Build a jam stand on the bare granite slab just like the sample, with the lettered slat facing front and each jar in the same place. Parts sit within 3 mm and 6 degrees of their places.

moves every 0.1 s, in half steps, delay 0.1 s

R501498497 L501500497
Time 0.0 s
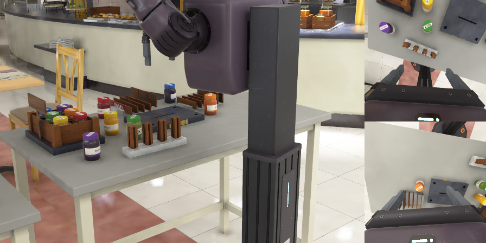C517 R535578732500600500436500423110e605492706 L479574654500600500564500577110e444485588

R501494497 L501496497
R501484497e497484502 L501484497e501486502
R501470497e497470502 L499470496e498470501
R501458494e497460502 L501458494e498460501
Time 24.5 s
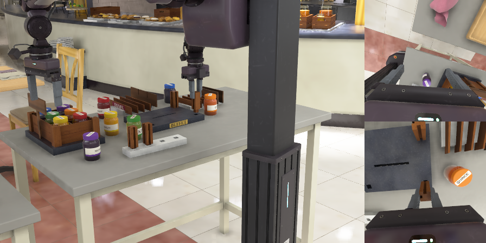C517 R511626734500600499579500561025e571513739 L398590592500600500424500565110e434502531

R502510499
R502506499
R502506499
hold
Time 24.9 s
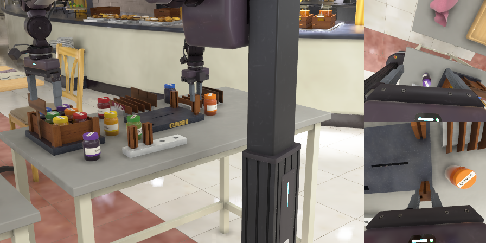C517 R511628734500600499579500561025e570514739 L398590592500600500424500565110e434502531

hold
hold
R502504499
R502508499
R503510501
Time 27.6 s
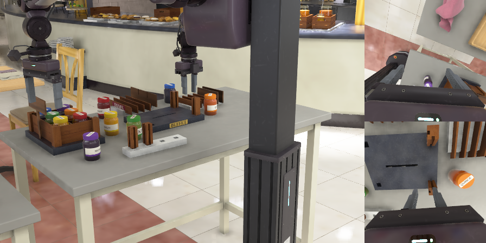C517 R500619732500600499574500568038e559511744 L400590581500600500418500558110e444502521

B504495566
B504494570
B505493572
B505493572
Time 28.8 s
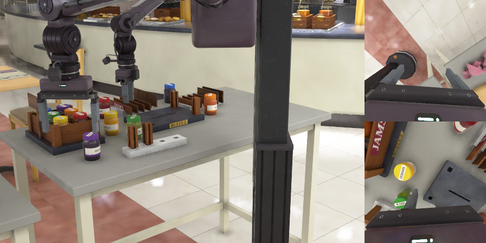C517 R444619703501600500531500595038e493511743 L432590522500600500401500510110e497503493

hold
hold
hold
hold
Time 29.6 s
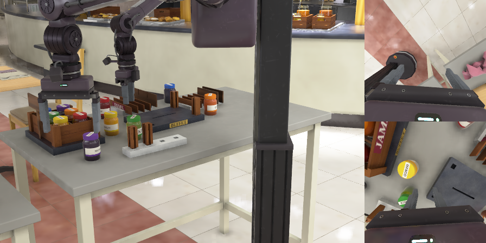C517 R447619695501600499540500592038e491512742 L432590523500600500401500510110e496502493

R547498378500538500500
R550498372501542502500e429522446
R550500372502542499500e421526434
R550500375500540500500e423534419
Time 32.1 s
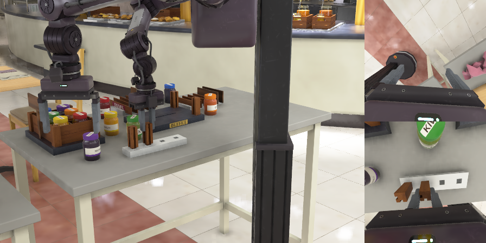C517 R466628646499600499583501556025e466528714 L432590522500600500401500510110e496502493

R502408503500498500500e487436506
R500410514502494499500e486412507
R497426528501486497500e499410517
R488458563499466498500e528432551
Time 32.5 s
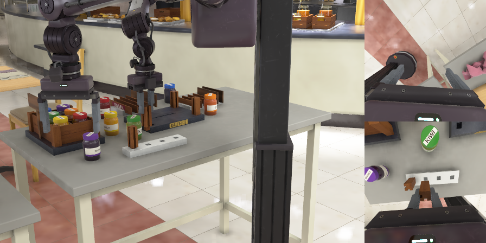C517 R466610647499600499581501559025e464512717 L432590522500600500401500510110e496502493

R478484598500446500500e559462579
R472496618500436500500e581486591
R470500629500430500500
R470502629500428500500
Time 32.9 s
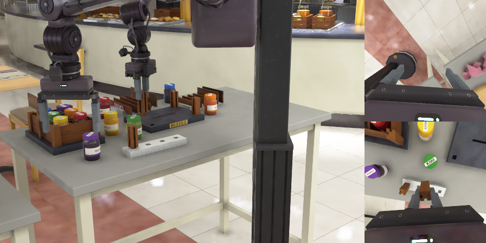C517 R459607673501600499544500590025e482506736 L432590523500600500401500510110e496502493

R469504628501428502500
R468518626501428502500
R468532626501428502500
R469542628501428502500e541518519
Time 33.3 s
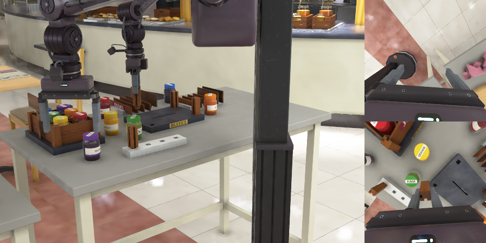C517 R453610697501600499497501600025e498506746 L432590522500600500401500510110e496502493

R470550627500428500500e527522511
R473550616501434502500e509520503 Le496506501
R477542596501444502500e499520498
R488528558501464502500e492514498 Le492492503
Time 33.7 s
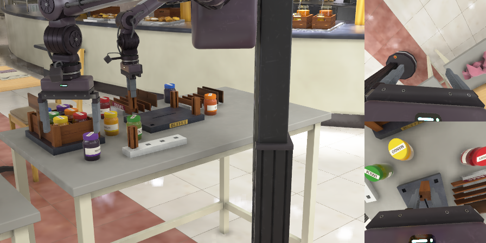C517 R446620724501600500449501586025e502510748 L431590523500600500401500510110e496503493

R496514524501484502500e493508497
R501504504
hold
hold
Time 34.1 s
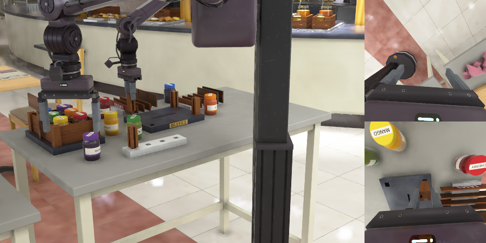C517 R445624730501600500439500579025e502511747 L432590523500600500401500510110e496503493

R500498500
R500500500
R502508499
R504516499
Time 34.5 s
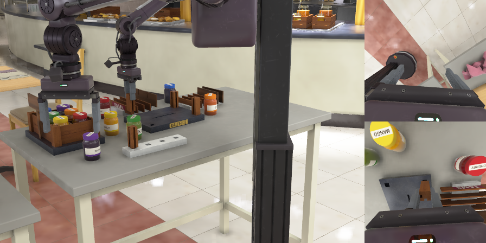C517 R444625729501600500439500579025e502512747 L432590523500600500401500510110e496503493

R504516499
R504510499
R503506501
R503506501
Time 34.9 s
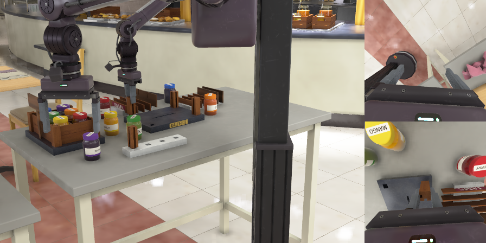C517 R445627729501600500439500579025e501513747 L432590523500600500401500510110e496503493

hold
hold
hold
R502504499
R502510499
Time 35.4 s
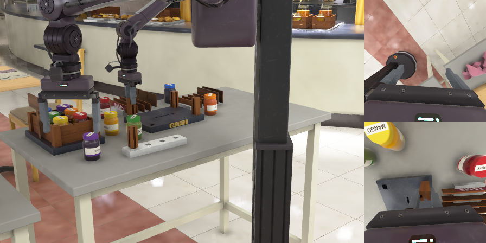C517 R445628729501600500439500579025e500513747 L432590523500600500401500510110e496503493

R503510501
R501506502500500500513
R500504500
hold
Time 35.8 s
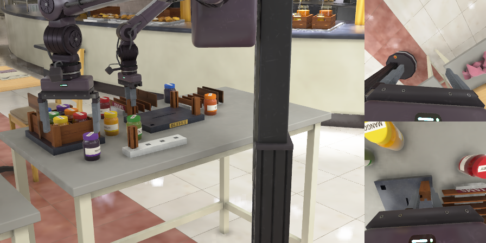C517 R445630729501600500439501579025e499514746 L432590523500600500401500510110e496503493

hold
R503500501
hold
hold
hold
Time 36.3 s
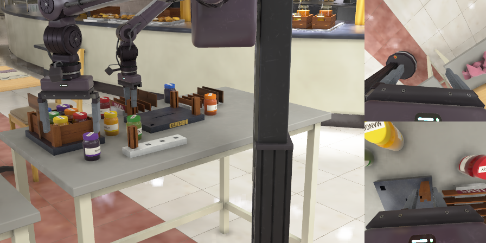C517 R445631729501600500439500579038e499514746 L432590523500600500401500510110e496503493

R503482501
R503466501
R502450499
R502444492
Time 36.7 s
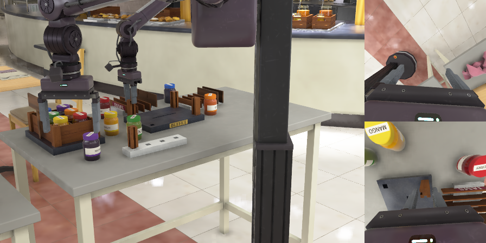C517 R445624729501600500439500579038e502512747 L432590523500600500401500510110e496503493

R505462468
R508486440
R511498407
R513500381500502500500e449500481
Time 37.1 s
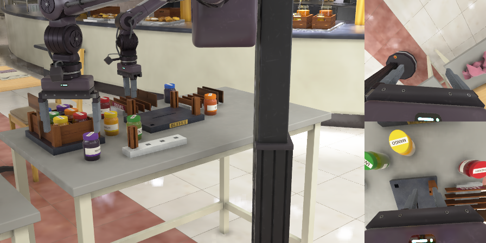C517 R446619717501600500439500579038e501511747 L432590523500600500401500510110e496503493

R516498370500504500500
R516498370
R516500370
R517498372500502500500
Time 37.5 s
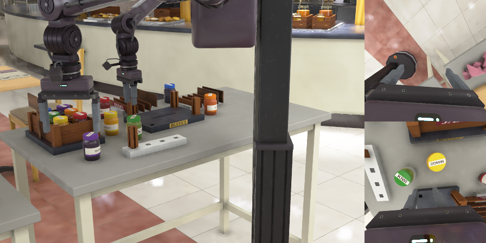C517 R449619684501600501441500581038e486513739 L432590522500600500401500510110e496503493

R517498372
R517500372497502499500e421520423
R515500373497502499500e424518413
R515498376500504500500
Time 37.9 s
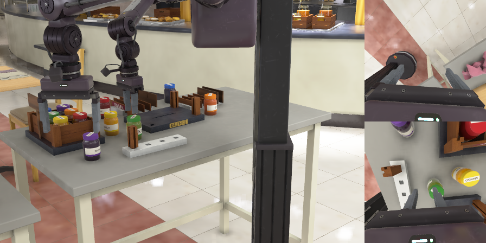C517 R452619659501600500442500581038e469517722 L431590522500600500401500510110e496503493

R514498386
R514500405
R509506444
R506512480
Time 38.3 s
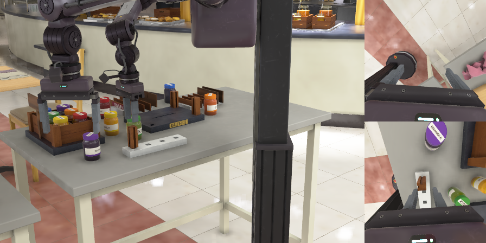C517 R454620637501600501443500582038e459522705 L432591522500600500401500510110e496503493

R503510498
hold
hold
hold
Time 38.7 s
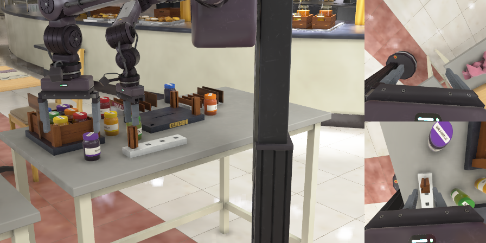C517 R454621637501600500443500582038e459523704 L432590523500600500401500510110e496503493

R503516501
R501532502498500501500
R501536502
R501532502499502503477
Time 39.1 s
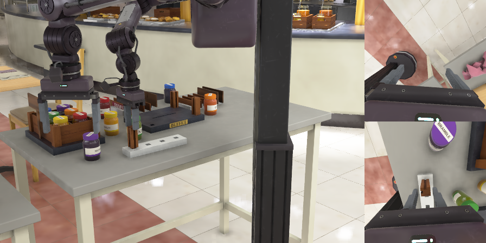C517 R454628637501600500443500582038e460526704 L432590522500600500401500510110e496503493

R502522503
R501508502500500500500
R503500501
hold
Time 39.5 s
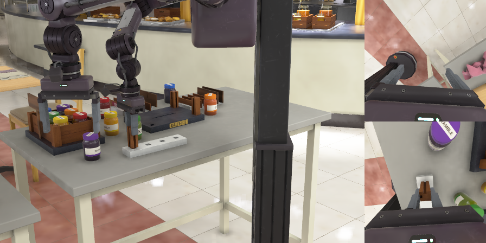C517 R454630637500600500443500582025e460527703 L432590522500600500401500510110e496503493

hold
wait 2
R502486503
R502470503
R503438501
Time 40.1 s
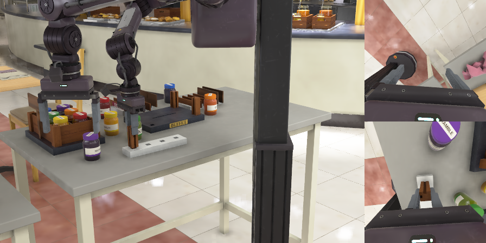C517 R454627637500600500443500582025e460526704 L432590522500600500401500510110e496503493

R503410501e492446510
R502410506500506500500e491426508
R504426514500516500500e495424508
R506456532500540500500e507448522
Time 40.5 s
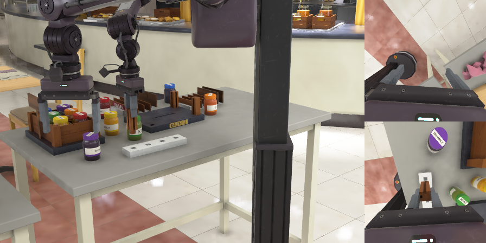C517 R454609638500600500448500586025e459512707 L432590522500600500401500510110e496503493

R510484548502564499500e517482541
R512496559499580498500e529500555
R511498564500588500500
R514500565500590500500
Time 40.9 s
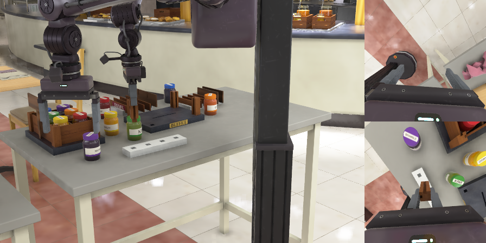C517 R456606650500600500504500600025e465510718 L431590523500600500401500510110e496503493

R514500565500590500500
R515500564500590500500
R515498564500590500500
R517500566502590499500e552500550
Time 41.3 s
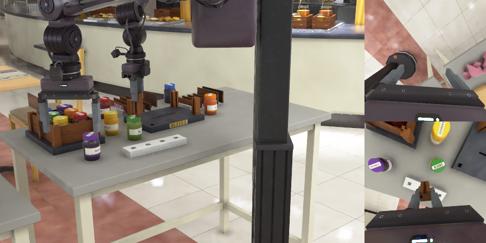C517 R459607663499600499561501579025e477512732 L432590522500600500401500510110e496503493

R515500567502590499500e554498546
R514500565500590500500e560500544
R517502566500590500500e563500542
R518510565500590500500
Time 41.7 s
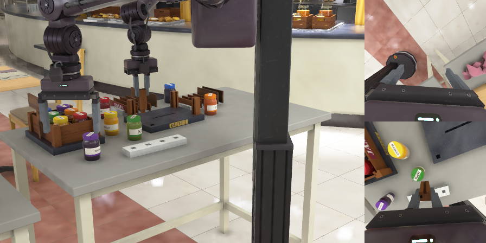C517 R461607677499600500598501521025e490512742 L432590522500600500401500510110e496503493

R518520565500590500500
R517538566500590500500
R517554563500588500500
R515558557500580500500
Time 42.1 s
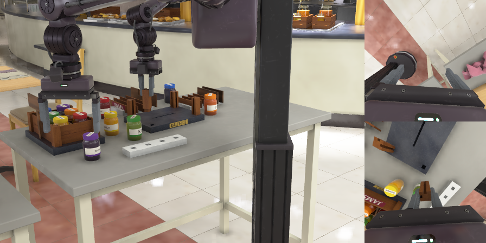C517 R465613692500600500589500453025e504515748 L432590522500600500401500510110e496503493

R514552548500566500500
R511534531500540500500
R506518513500518500500
R502506503
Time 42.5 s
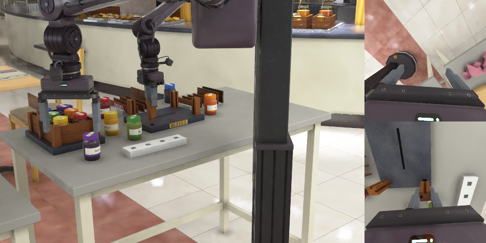C517 R467624701500600500561500421025e509517749 L432590523500600500401500510110e496503493

hold
hold
hold
R502510499
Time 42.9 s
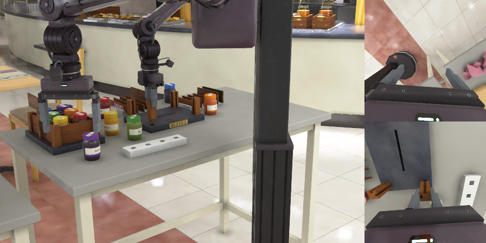C517 R467624700500600501561500421025e509517749 L432590522500600500401500510110e496503493

R502520499
R503516501
R503510501
R503508501
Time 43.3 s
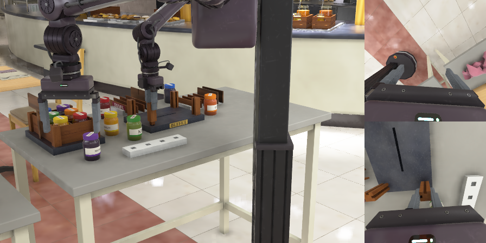C517 R467627700500600500561500421025e508518749 L432590523500600500401500510110e496503493

R503506501501500502500
R503504501
hold
R501500502
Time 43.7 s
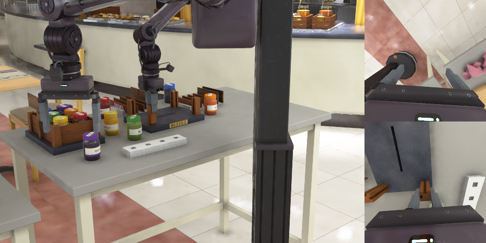C517 R467628700500600501561501421025e507518749 L432590522500600500401500510110e496503493

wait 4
R501500502
hold
hold
R501504502
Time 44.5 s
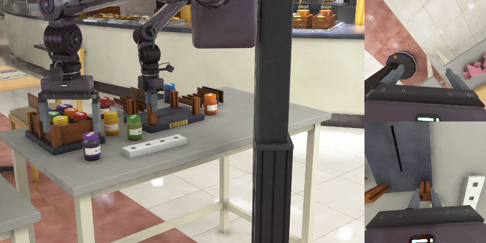C517 R467628700500600501561500421025e507519748 L432590522500600500401500510110e496503493

R501510502
R501510502
R501508502500500500513
hold
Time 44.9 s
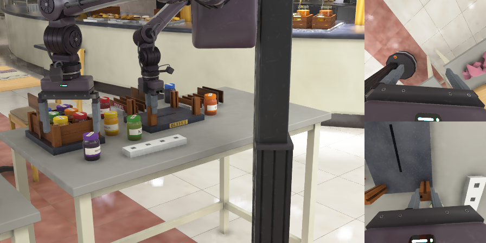C517 R467630700500600500561500421025e506519748 L432590522500600500401500510110e496503493

R501502502
hold
hold
hold
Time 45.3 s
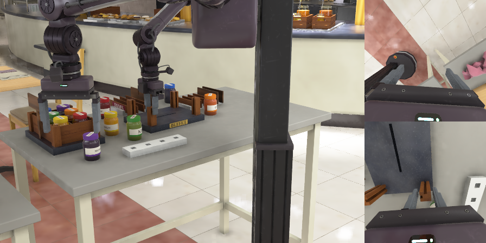C517 R467631700500600501561500421038e506519748 L432590523500600500401500510110e496503493

hold
hold
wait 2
R503498498
hold
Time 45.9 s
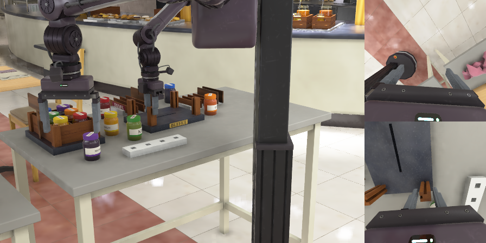C517 R467631700500600501561500421038e506519748 L432590523500600500401500510110e496503493

R503500501
hold
hold
R503484501500500500480
R503468501
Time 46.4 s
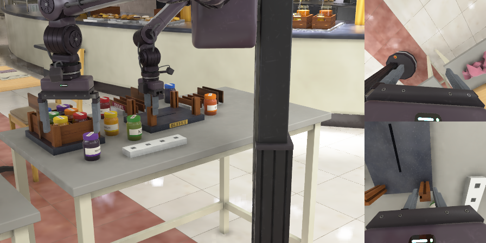C517 R467631700500600501561500421038e507519748 L432590523500600500401500510110e496503493

R501452502
R502446506500498500500
R498462525500486500500
R493486552500472500500
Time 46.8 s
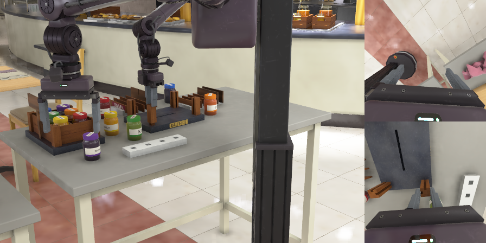C517 R467620702500600500565500424025e512516750 L432590522500600500401500510110e496503493

R486498585501458502492
R484500611500444500500
R483500624500438500500
R481498625501436502500
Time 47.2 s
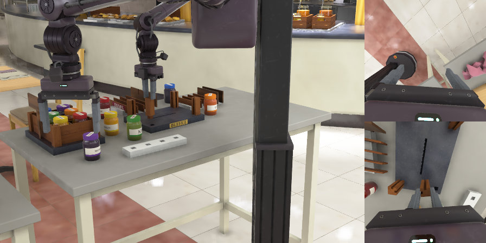C517 R463620725500600500589500455025e522513752 L432590523500600500401500510110e496503493

R481498625501434502500
R483498624501434502500e497494502
R483500624503434501500e483494499
R480498623503434501500
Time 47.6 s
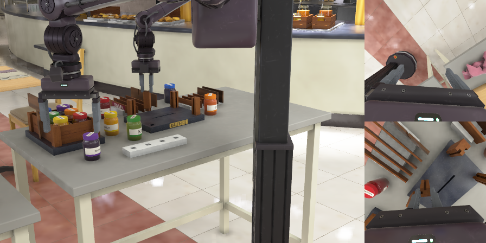C517 R459620753500600500600500503025e522512752 L432590523500600500401500510110e496502493

R482498622500434500500
R483500621501436502500
R488510610503444501500
R493520593505454497500
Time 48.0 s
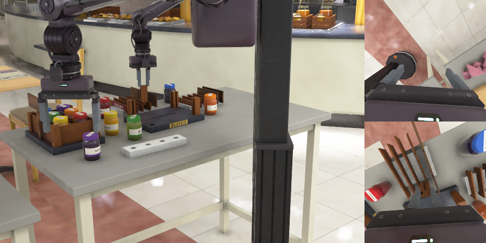C517 R454620776498600498590502544026e513514750 L432590523500600500401500510110e496502493

R499528558505470497500
R502528525503486498500
R503516505
R503502498
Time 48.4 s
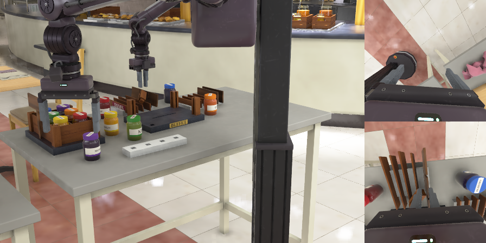C517 R453626787500600499580501560017e505517748 L431590523500600500401500510110e496503493

hold
hold
hold
hold
